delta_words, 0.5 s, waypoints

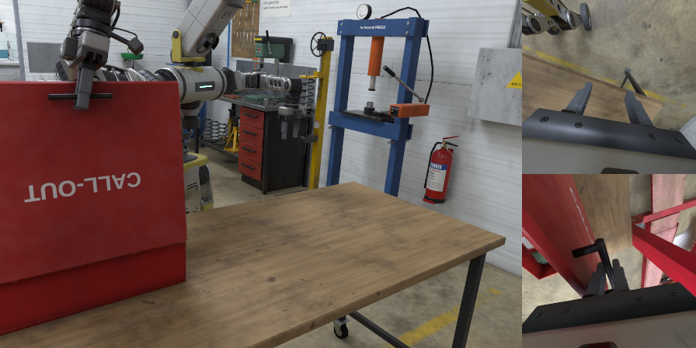R -337 118 815, -7 94 -35, 56 -25 -79, 14. L 141 348 1771, 0 100 0, 73 0 69, 59. Base. Camera 573, 1 28 96, 100 -5 0

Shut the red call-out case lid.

R left 5 away 4 tipaway 1 ccw 1 tipright 2 close 1 L right 0 B500500500
